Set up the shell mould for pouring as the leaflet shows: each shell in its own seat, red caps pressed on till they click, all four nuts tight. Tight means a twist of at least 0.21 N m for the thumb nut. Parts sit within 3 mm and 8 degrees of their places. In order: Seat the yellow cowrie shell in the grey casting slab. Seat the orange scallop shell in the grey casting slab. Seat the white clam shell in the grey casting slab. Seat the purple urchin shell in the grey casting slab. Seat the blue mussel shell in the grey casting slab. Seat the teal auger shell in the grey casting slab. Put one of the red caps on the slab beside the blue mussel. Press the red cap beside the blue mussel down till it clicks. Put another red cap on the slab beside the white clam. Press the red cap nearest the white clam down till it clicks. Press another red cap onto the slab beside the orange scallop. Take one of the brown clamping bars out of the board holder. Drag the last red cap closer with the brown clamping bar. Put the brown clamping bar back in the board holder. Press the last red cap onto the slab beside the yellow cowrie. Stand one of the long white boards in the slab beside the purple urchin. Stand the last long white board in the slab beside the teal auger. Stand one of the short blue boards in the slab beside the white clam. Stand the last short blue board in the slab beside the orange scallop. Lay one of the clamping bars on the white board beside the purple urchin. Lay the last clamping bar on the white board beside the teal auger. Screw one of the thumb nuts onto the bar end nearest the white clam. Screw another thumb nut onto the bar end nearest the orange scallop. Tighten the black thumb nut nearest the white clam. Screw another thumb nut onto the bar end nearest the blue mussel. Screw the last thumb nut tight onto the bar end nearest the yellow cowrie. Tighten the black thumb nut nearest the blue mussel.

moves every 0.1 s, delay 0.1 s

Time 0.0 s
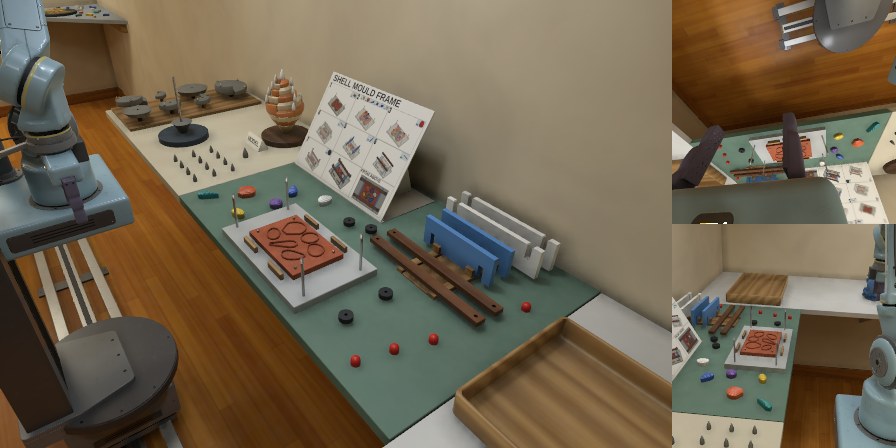C533 R385606423500600499443501582072e356511486

hold
R503500505500502500500
R507500512500504500500
R514500525500509500500
R522500539500515500494
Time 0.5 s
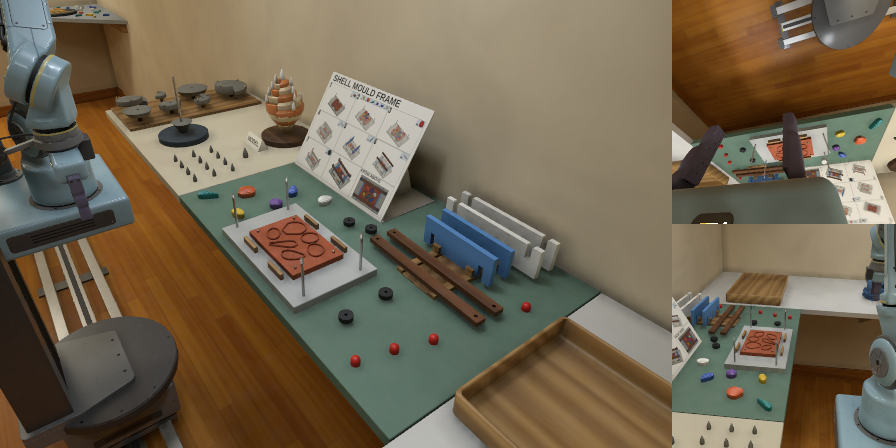C533 R387606426500600499447501584072e356511488

R527500549500518500500
R529500552500519501492
R530505554500520501500
R531512555500520500490
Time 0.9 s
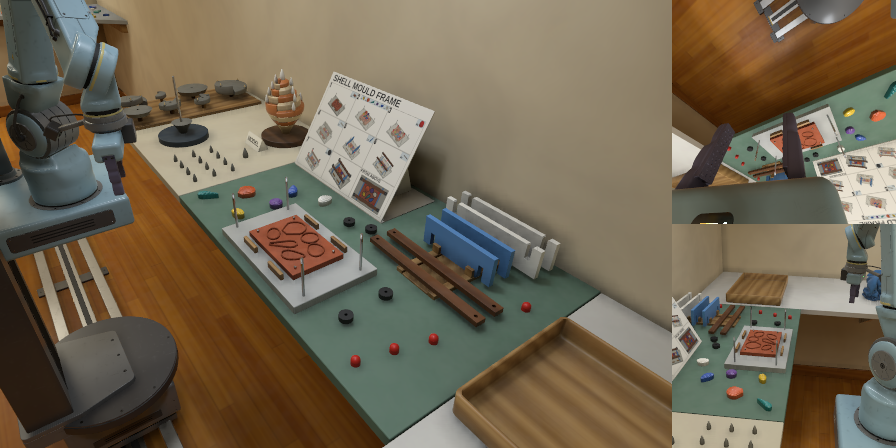C533 R399606448500600499471501596058e353509497

R531523554500520500500
R531534553501521500490
R531541554501521500500
R531544554500521500491
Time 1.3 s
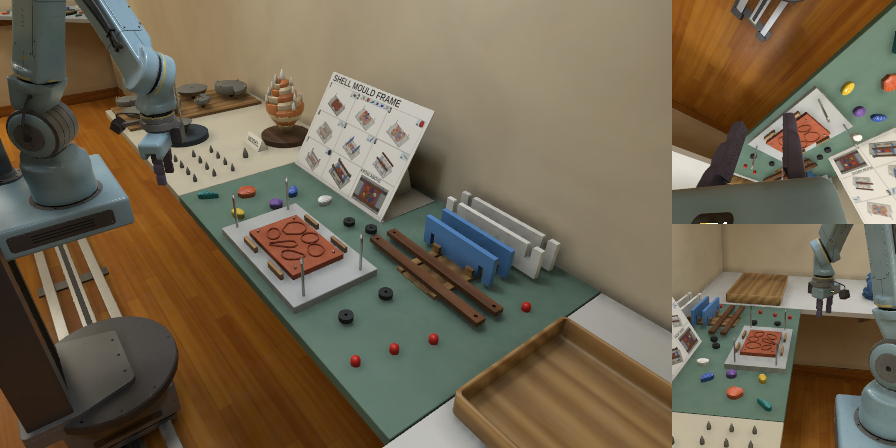C533 R413618472500600499502501600042e361510504

R531545555500520500500
R531544554500520500497
R530543552500520499500
R529541550501519499500e538530536
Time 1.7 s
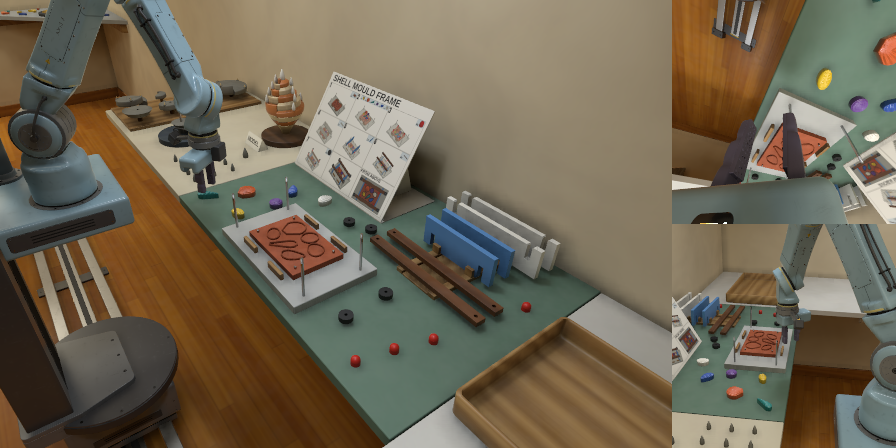C533 R427638496499600499532501595033e380519515

R523533541501516500500e530527532
R516523528500511500500e519520522
R509511513500506499500
R504504505
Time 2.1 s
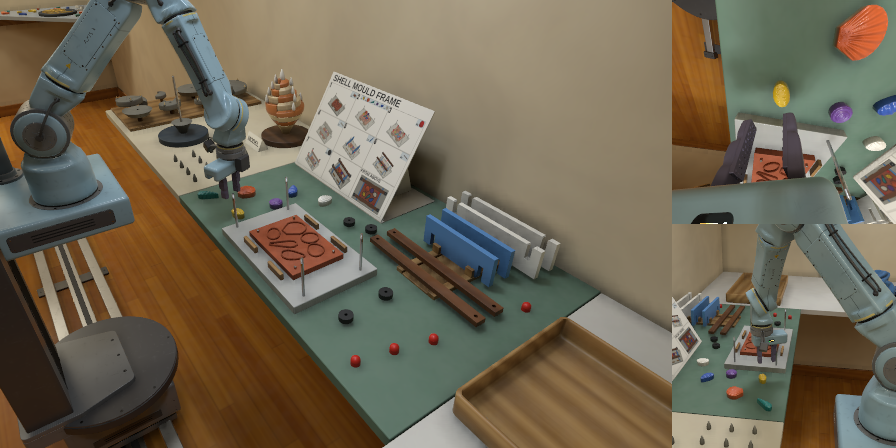C533 R435650511500600499550501586033e393531528

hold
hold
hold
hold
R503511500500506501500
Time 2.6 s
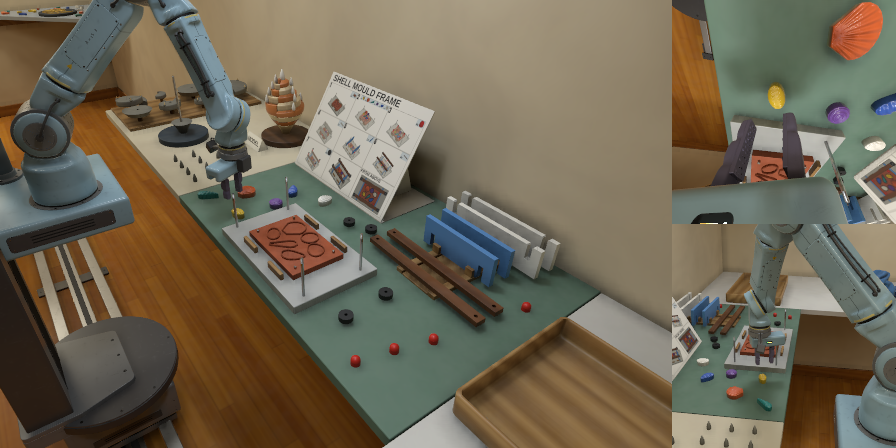C533 R436651512500600500551500586033e394531529

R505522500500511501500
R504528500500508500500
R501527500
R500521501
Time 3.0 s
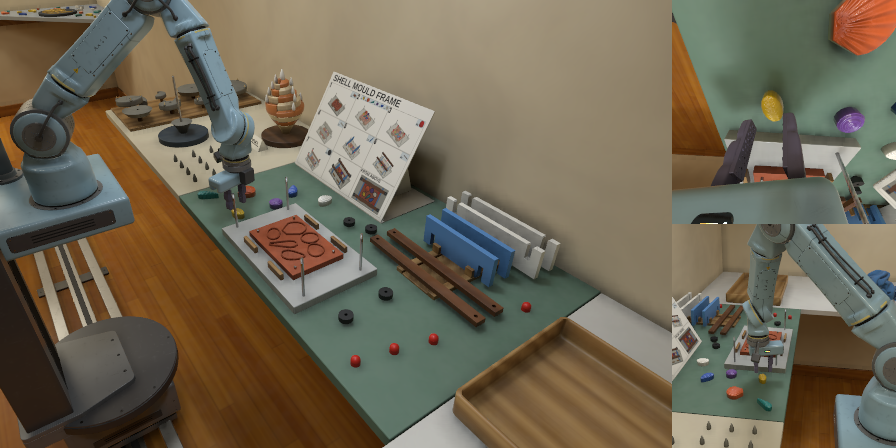C533 R437660512500600500560500580033e399537529

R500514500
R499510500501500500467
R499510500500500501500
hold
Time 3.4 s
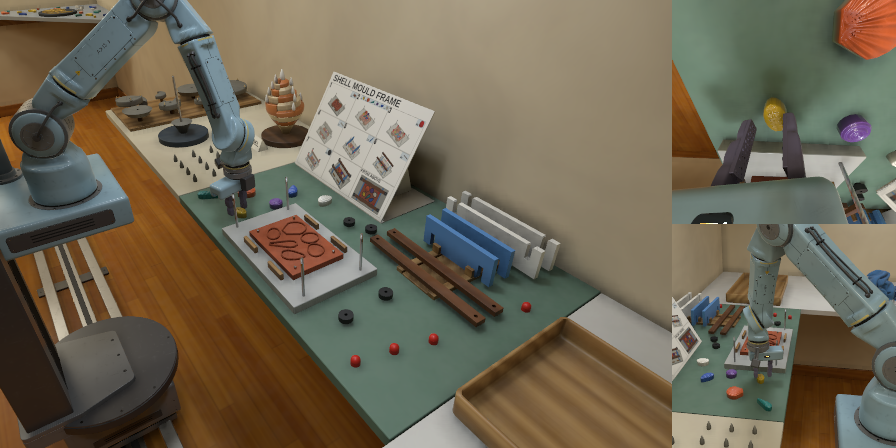C533 R438663512501600501560499580033e403540528

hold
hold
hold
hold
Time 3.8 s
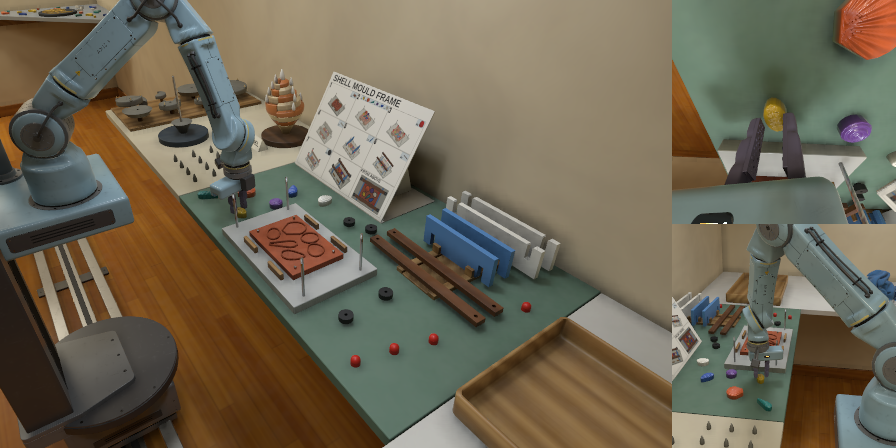C533 R438663512501600500560500580020e402540528

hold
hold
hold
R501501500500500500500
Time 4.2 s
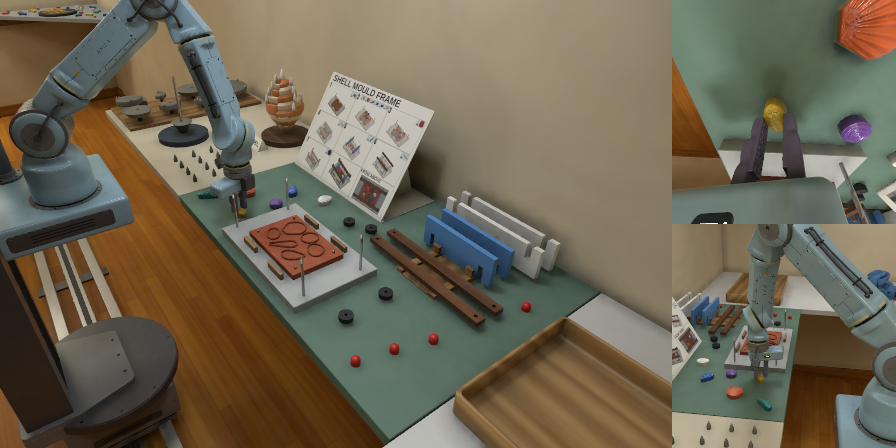C533 R437663512500600500560500580019e402540528

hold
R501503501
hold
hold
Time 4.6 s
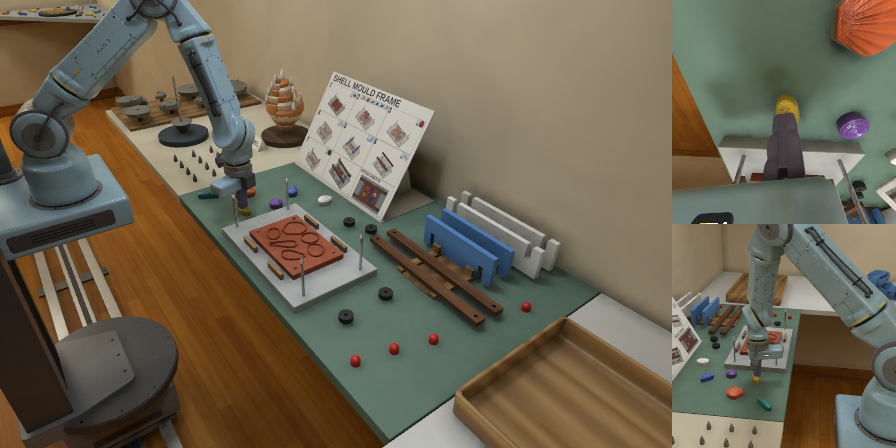C533 R438662512501600500560500580000e402539528

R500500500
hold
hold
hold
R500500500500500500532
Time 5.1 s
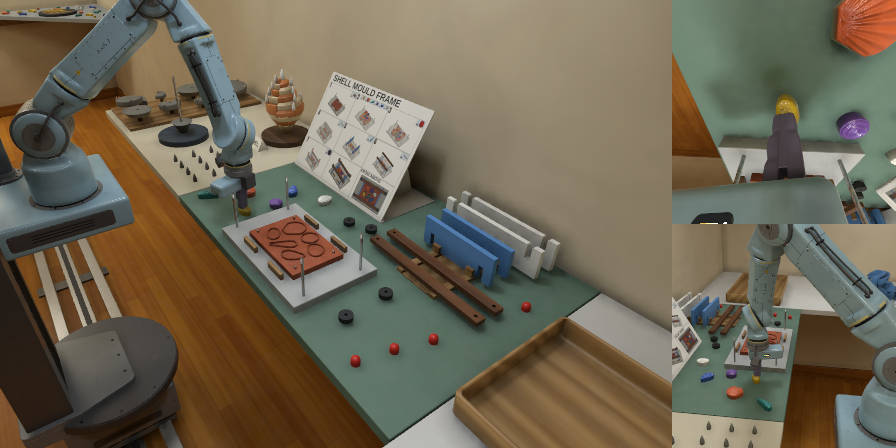C533 R438662512500600500560500580000e402539528

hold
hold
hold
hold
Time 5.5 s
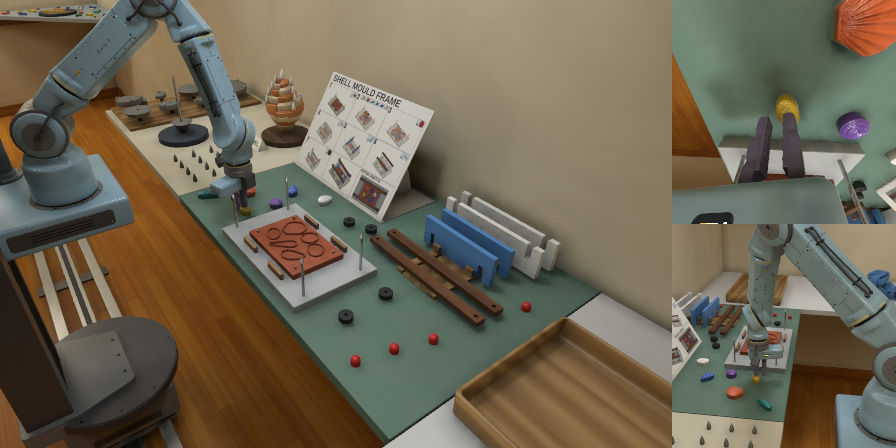C533 R438662512500600500560500580021e402539528

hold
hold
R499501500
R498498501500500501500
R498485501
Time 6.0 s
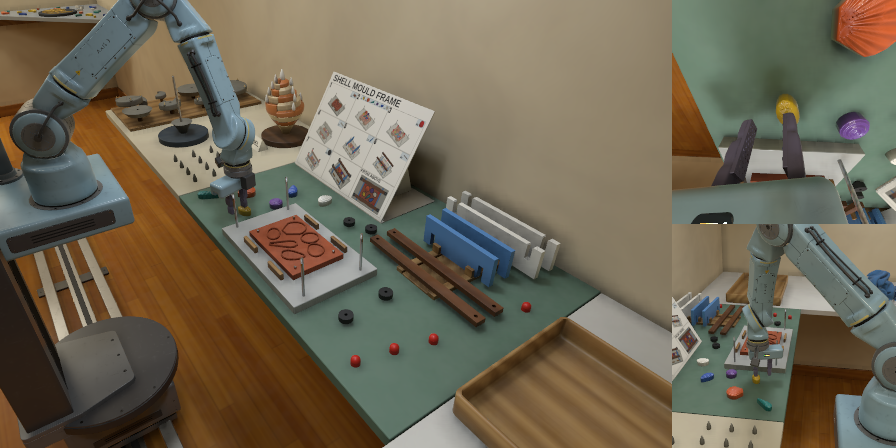C533 R438662512500600500560500580032e402539528

R500473500
R499473499
R500480499
R500490499
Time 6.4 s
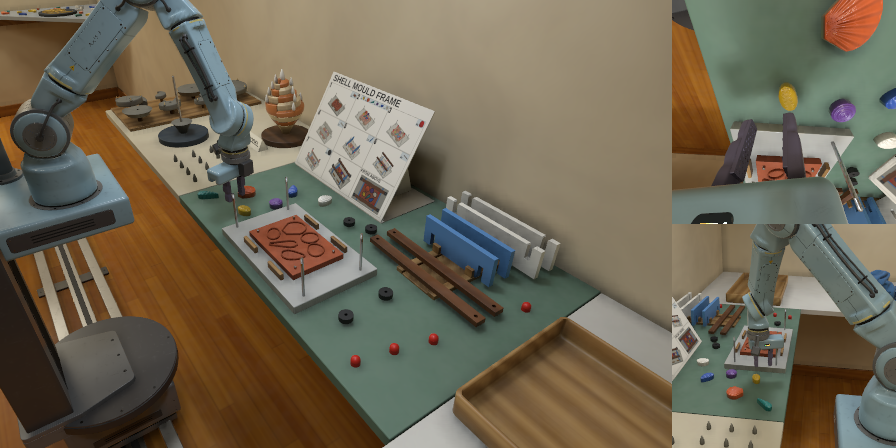C533 R437652512500600500560500580032e396534530

R500497500
hold
hold
hold
R502500501500499500500
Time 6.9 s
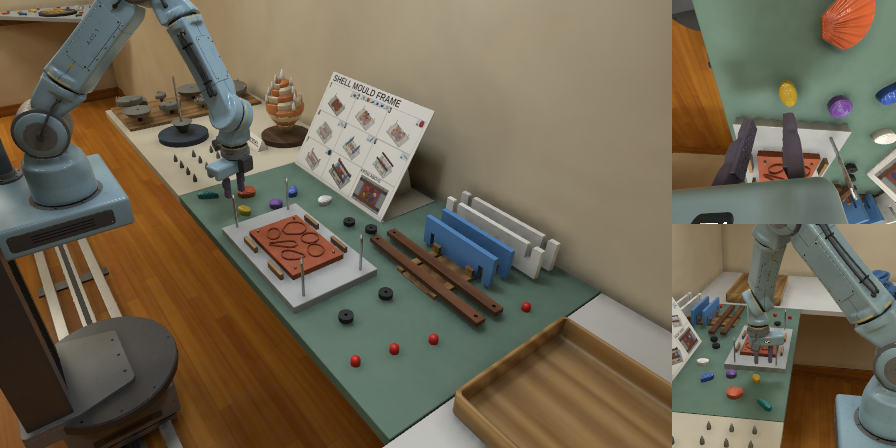C533 R437651512500600500560500580032e394532530

R503501503500498500500
R505503507500498500500
R507507509500497500500
R506515507
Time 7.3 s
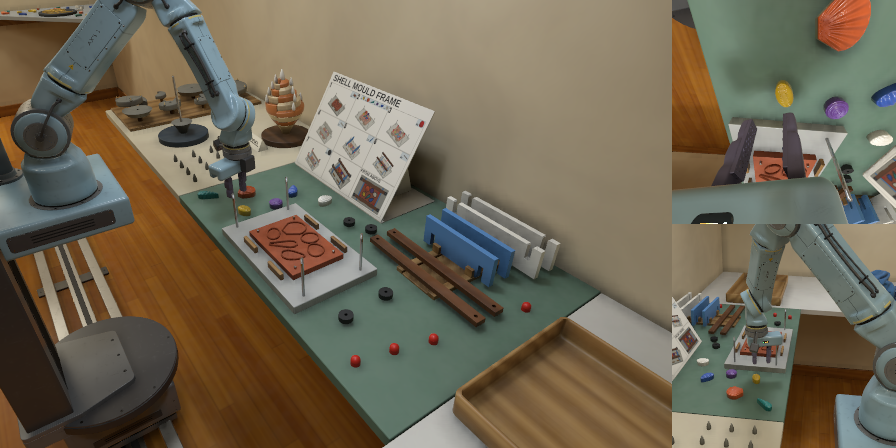C533 R439651513500600500559500581032e395533531

R505522504500499499500
R502524502
R500523501
R500519500
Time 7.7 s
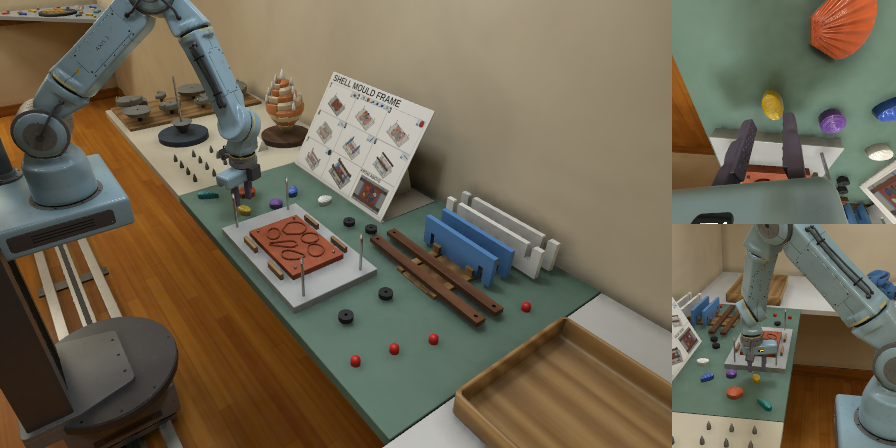C533 R441660516500600500557500582032e400539531

R500513500
R500506500
hold
hold
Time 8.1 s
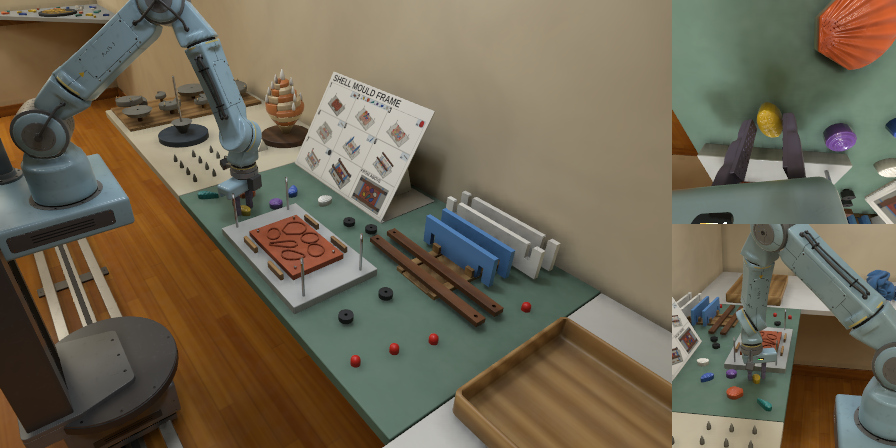C533 R441666516500600500557500582032e404543530

R500500500500499500468
hold
hold
hold
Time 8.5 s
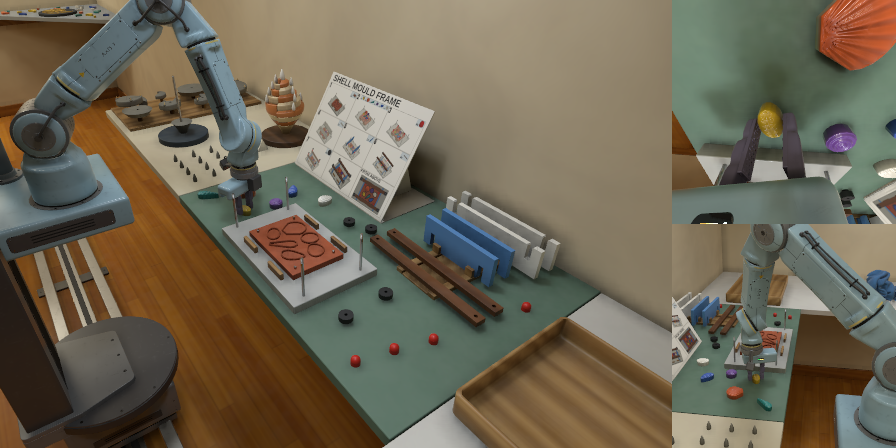C533 R441666516500600500556500583025e404543530

hold
hold
R500492500
R500482499500498500500
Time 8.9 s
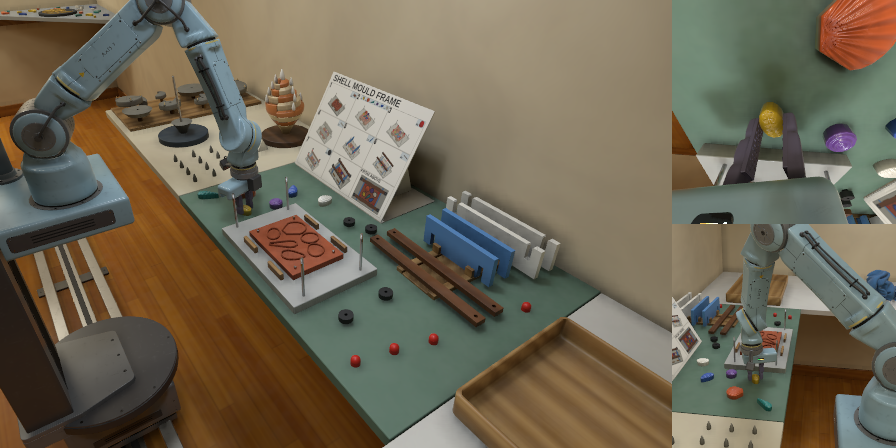C533 R441666516500600500556500583024e404543530

R502471494500491500500
R506466488500481500500
R509475481501470500500
R512488475501461500500
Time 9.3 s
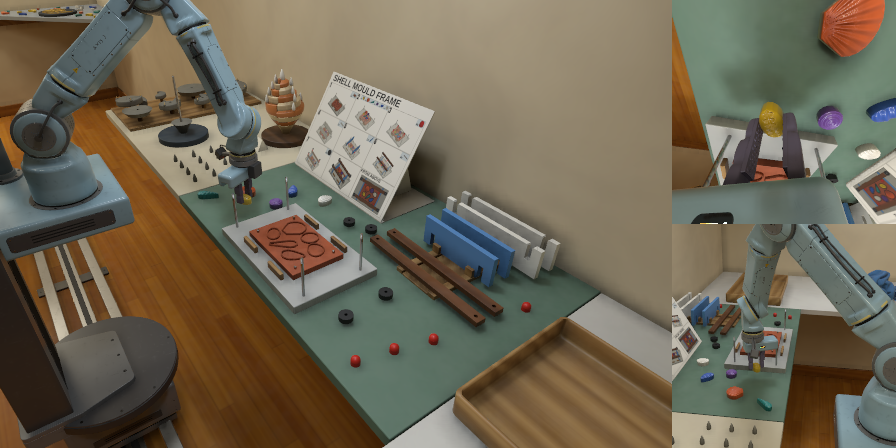C533 R442654513500600500543500590024e398535528

R514496473500457500500
R513498473500457499500
R512500473500457499500
R513500472500456499500
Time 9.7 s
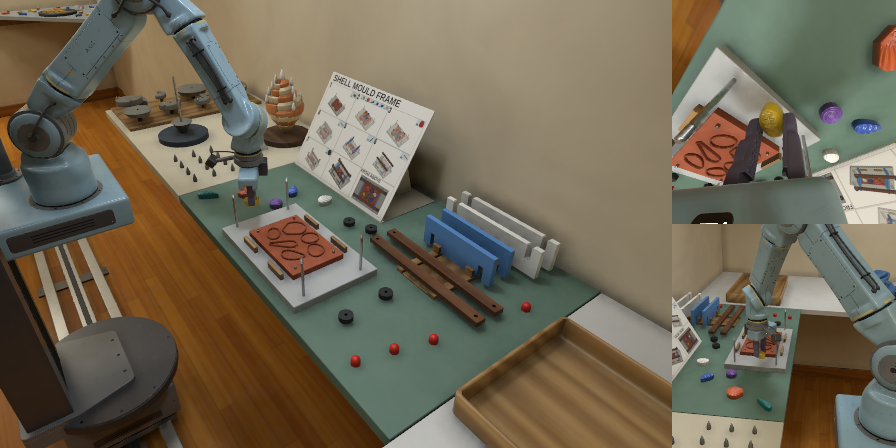C533 R447651502500600500482500598024e399534514

R513500474501456499500
R513500473501456499500
R513500472500456499500
R513499473500457499500
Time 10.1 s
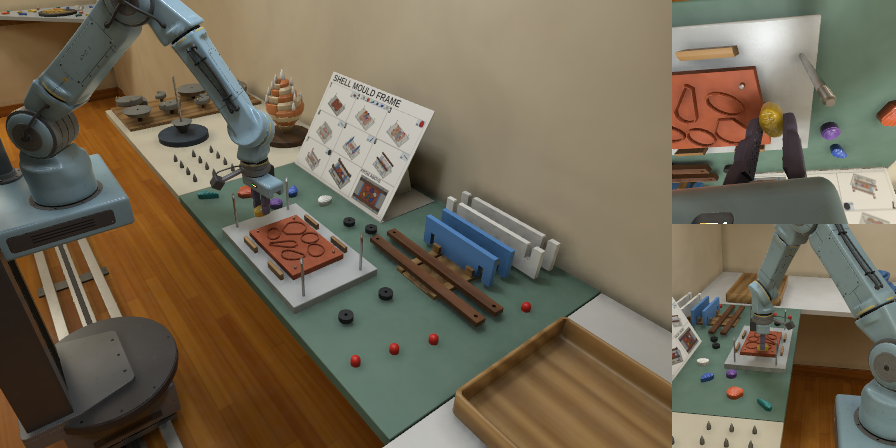C533 R453651490500600500425500566024e401537499

R512499474500458499500
R511500475500460499500
R509500481500470500500
R506500489500482500500
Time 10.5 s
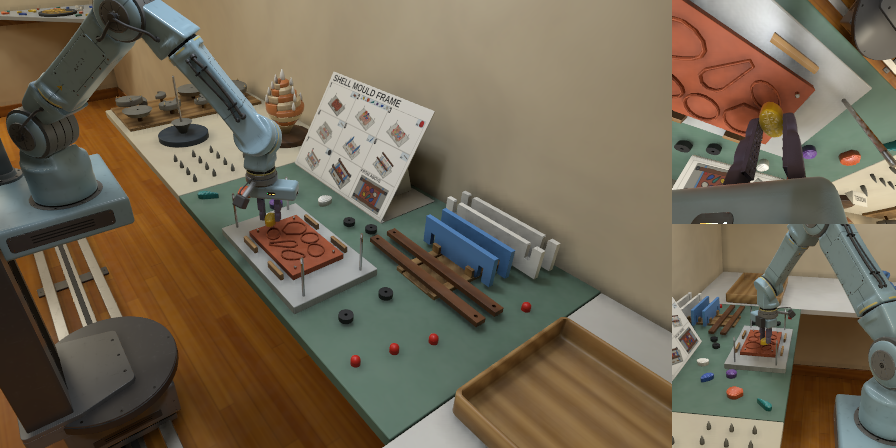C533 R458651478500600500400500508024e401540485

R503500495500491500500
R500500498500497500500
R500500500
hold
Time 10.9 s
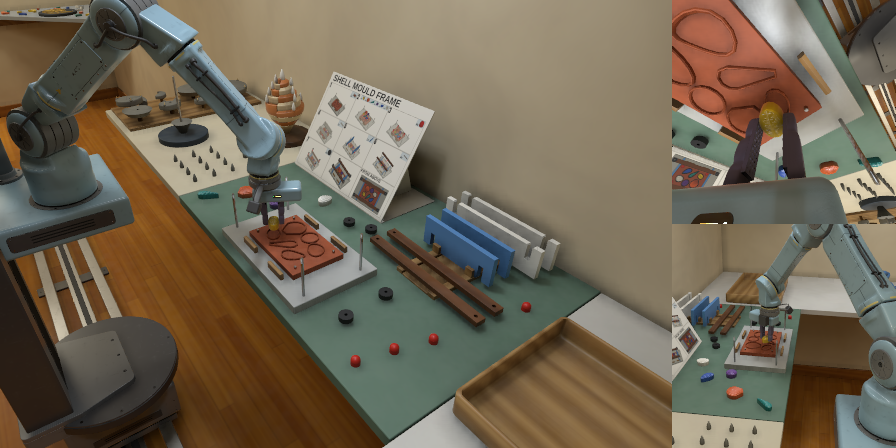C533 R460651475500600500400500490024e402542482

R500500500499501500500
R498504500495502499500
R497507501491503499500
R498509502492502499500
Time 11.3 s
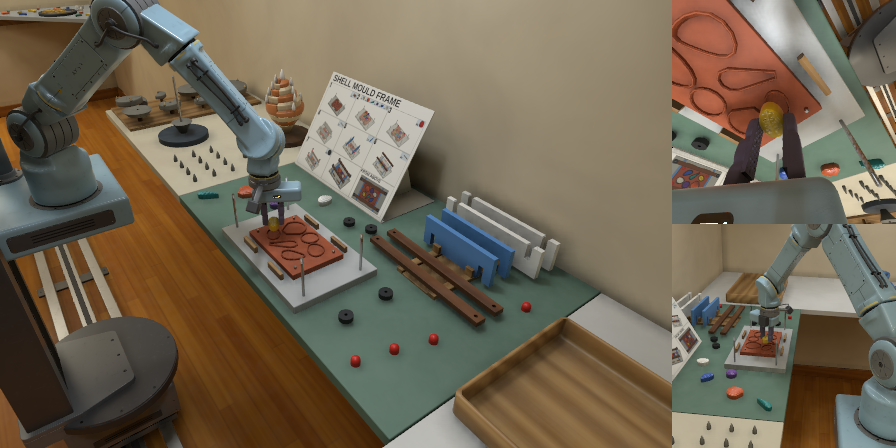C533 R459652475500600497400500492024e402542484

R500510501
R500510499
R500508499
R500504500
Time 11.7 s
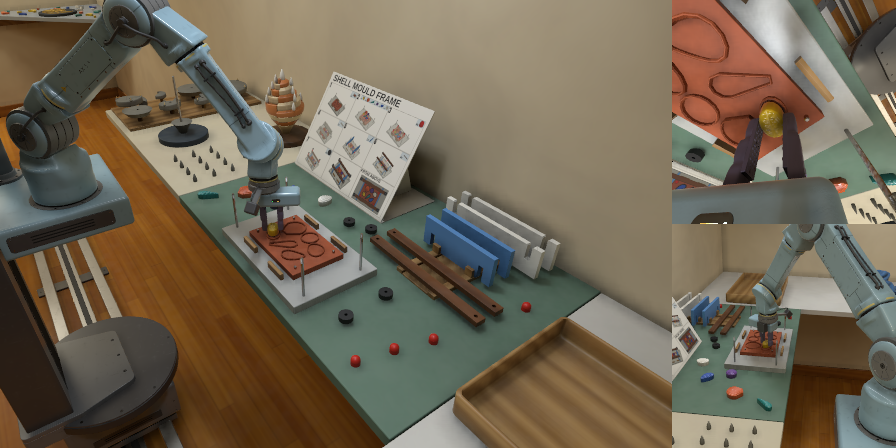C533 R459656475501599490400501494024e405543488

hold
hold
R500501499500500500510
R500501499500500500504
hold
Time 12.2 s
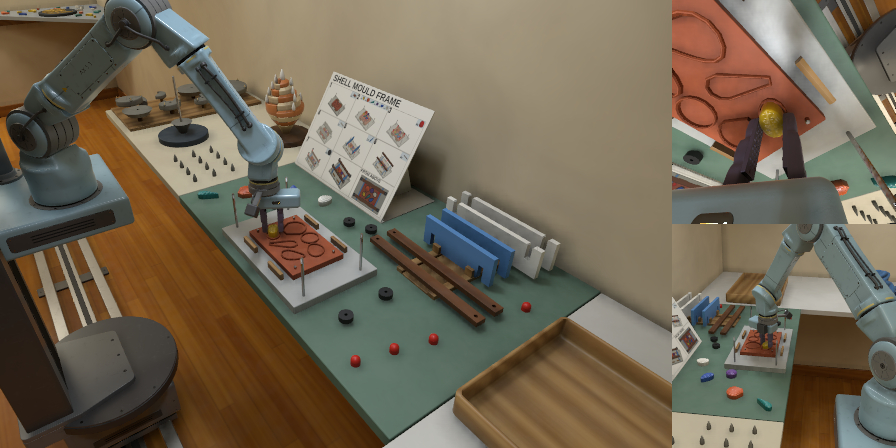C533 R459657476501599490400501494025e405544488

hold
R500493501
R499483501e493490506
R497480505500501500500
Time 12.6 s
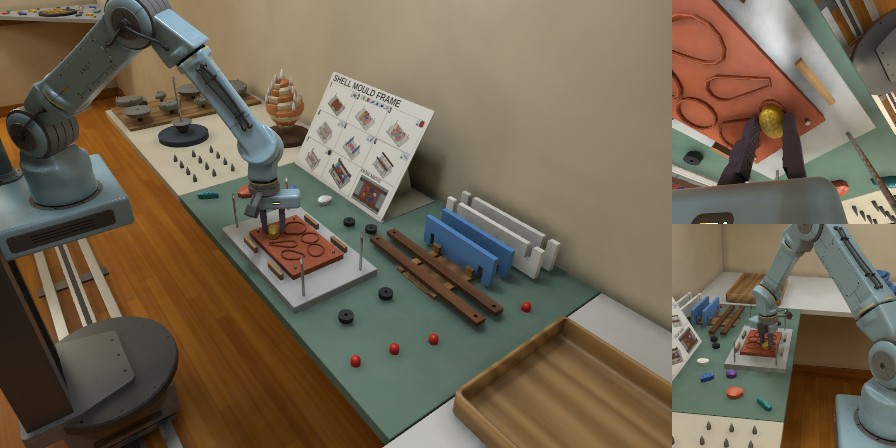C533 R459656475501599490400501494028e405543488

R494488513500504500500
R490496525501508500503
R484499539502512500500
R480500549502515500508
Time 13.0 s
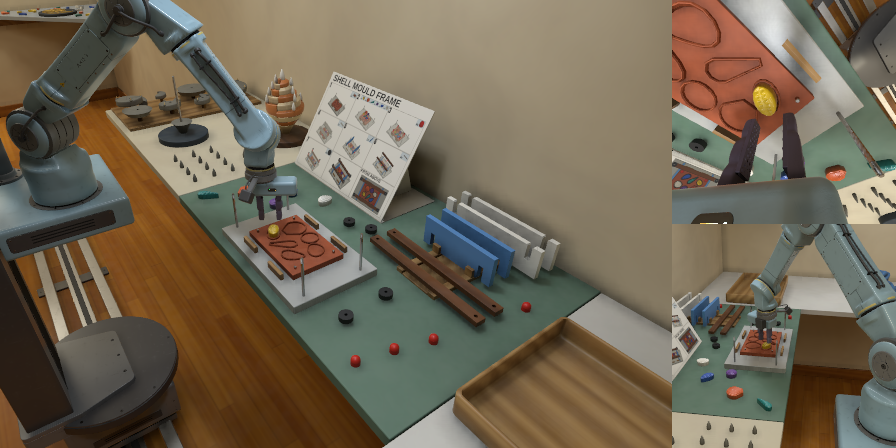C533 R456651481501600491400501500029e401538493

R478500553502516500500
R477500556502517500508
R477500555502517500500
R477500555503516500508
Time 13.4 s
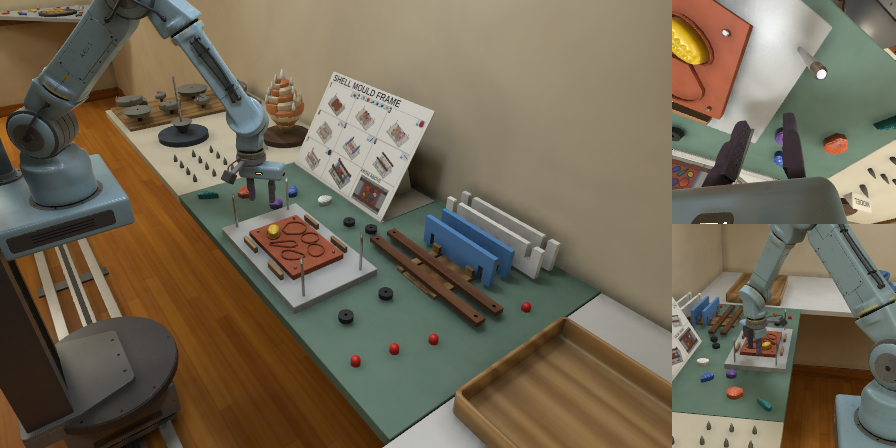C533 R447650504500600494403501524044e398533508

R477500555503517500500
R477500554502517500505
R479500551502515500500
R483500541502512499500
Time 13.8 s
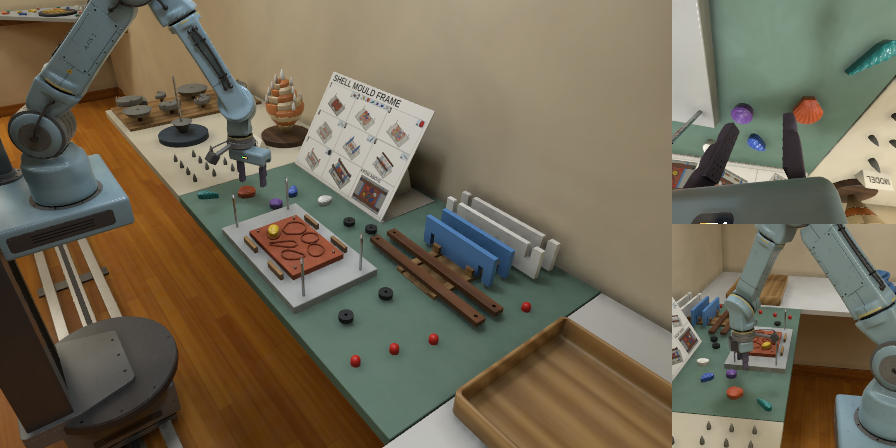C533 R437651528499600498412500548056e394530522

R487500528501509500500
R493500515501505500500
R498500506
hold
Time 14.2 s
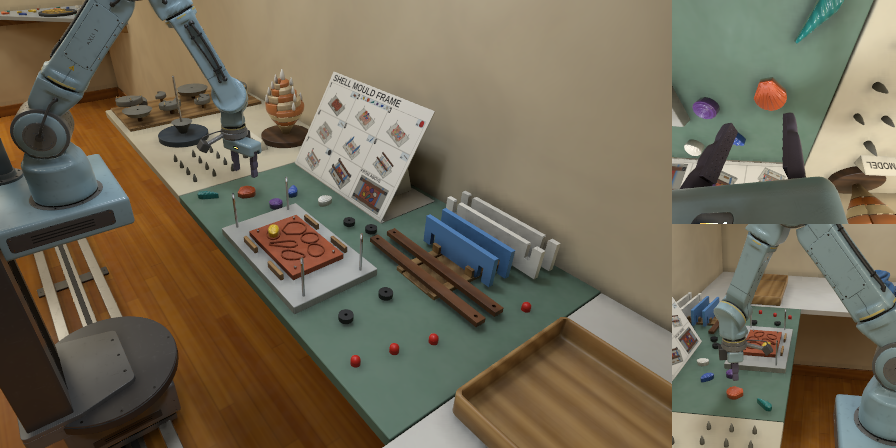C533 R431650541500600500420500560056e390529531

hold
hold
R499512502500503500500
R499523503500505501500
